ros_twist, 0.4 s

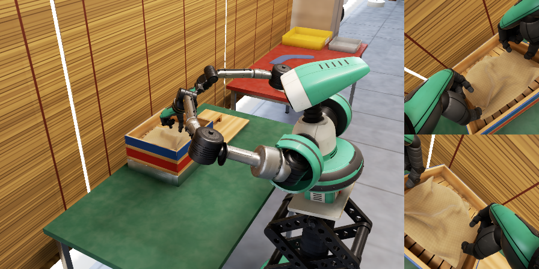R 648 -81 237, 0 4 -100, 98 20 0, 21, tips 15 22 125, 15 73 126, 6 43 74, -10 40 66, -22 39 59. L 607 80 251, -2 -13 -99, -99 13 0, 22, tips 15 -21 124, 15 -73 125, 6 -43 74, -10 -40 66, -22 -39 60. Base. Camera -245 1289 1095, 44 -74 -51, -86 -51 -1

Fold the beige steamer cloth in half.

right_twist: {linear: {x: 0.148, y: 0.029, z: -0.121}, angular: {x: -0.43, y: -0.10, z: 0.28}}
right_gripper: {position: 0.021}
right_thumb: {thumb_x: 0.000, thumb_y: 0.000, thumb_z: 0.000}
right_index: {index_x: 0.000, index_y: 0.000, index_z: 0.000}
right_middle: {middle_x: 0.000, middle_y: 0.000, middle_z: 0.000}
right_ring: {ring_x: 0.000, ring_y: 0.000, ring_z: 0.000}
right_little: {little_x: 0.000, little_y: 0.000, little_z: 0.000}
left_twist: {linear: {x: 0.000, y: 0.000, z: 0.000}, angular: {x: 0.00, y: 0.00, z: 0.00}}
left_gripper: {position: 0.022}
left_thumb: {thumb_x: 0.000, thumb_y: 0.000, thumb_z: 0.000}
left_index: {index_x: 0.000, index_y: 0.000, index_z: 0.000}
left_middle: {middle_x: 0.000, middle_y: 0.000, middle_z: 0.000}
left_ring: {ring_x: 0.000, ring_y: 0.000, ring_z: 0.000}
left_little: {little_x: 0.000, little_y: 0.000, little_z: 0.000}
cmd_vel: {linear: {x: 0.000, y: 0.000}, angular: {z: 0.000}}
